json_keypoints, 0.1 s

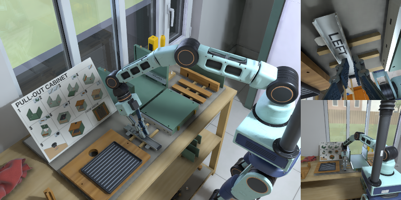R 474 267 49, -55 0 -83, 0 -100 0, 13. Base. Camera -150 958 1119, 47 -56 -68, -77 -64 0
{"arm": {"points": [540.6, 267.4, 149.3, 474.1, 283.7, 49.4, 474.0, 250.9, 49.5]}, "base": [0.0, 0.0, 0.000]}

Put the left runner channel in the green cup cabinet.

{"arm": {"points": [551.9, 264.3, 138.4, 476.1, 281.4, 45.4, 475.8, 248.4, 45.4]}}
